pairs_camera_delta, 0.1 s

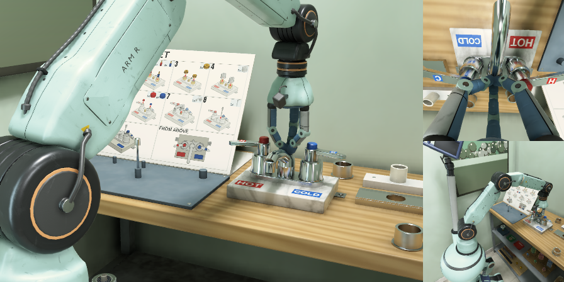R 160 12 1082, 0 96 27, -61 -22 76, 0, tips 0 -6 145, 2 3 145, -7 4 146. Base. Camera 387, 1 -96 -26

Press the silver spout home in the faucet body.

position x=-2 y=+15 z=+3 rotation rx=-1.1 ry=-0.3 rz=+1.0 grip=+57 thumb thumb_x=+0 thumb_y=+32 thumb_z=-27 index index_x=-37 index_y=-23 index_z=-44 middle middle_x=+40 middle_y=-23 middle_z=-44 | base forward=+0 left=+0 turn_left=+0.0
